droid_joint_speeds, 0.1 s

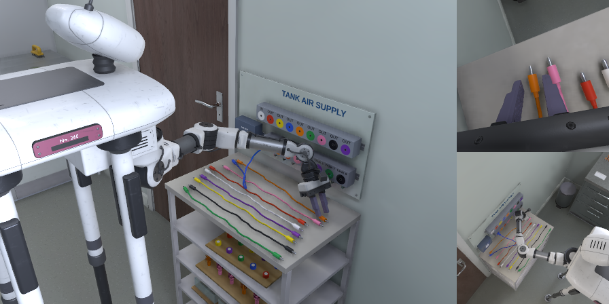R joints -27 82 95 80 -106 -62 51, 798 -250 34, -6 -50 -86, -99 14 -1, 28. Torso joints 665. Base. Camera -256 -932 924, 59 66 -47, 75 -66 0

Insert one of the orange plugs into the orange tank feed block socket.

[0.01, -0.06, 0.02, -0.03, 0.05, 0.03, 0.03, 0.77, 0.000, 0.000, 0.000, 0.00]
